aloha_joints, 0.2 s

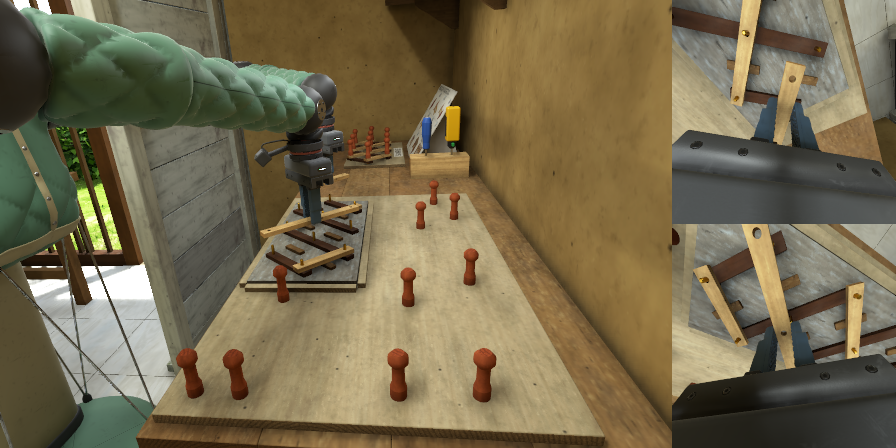R joints 97 13 -103 96 -85 78 35, 721 152 99, 0 -1 -100, -72 69 -1, 19. L joints 91 66 -95 115 88 -87 -78, 690 378 112, 0 1 -100, -80 59 0, 19. Torso joints 607. Camera 969 -577 387, -24 89 -37, 97 24 -7
[1.597, 1.155, -1.656, 2.007, 1.539, -1.510, -1.355, 0.17, 1.694, 0.230, -1.794, 1.679, -1.485, 1.365, 0.618, 0.18, 0.607]

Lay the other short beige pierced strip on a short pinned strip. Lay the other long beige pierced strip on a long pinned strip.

[1.580, 1.191, -1.661, 2.093, 1.521, -1.496, -1.389, 0.00, 1.681, 0.214, -1.799, 1.670, -1.495, 1.357, 0.602, 0.00, 0.607]
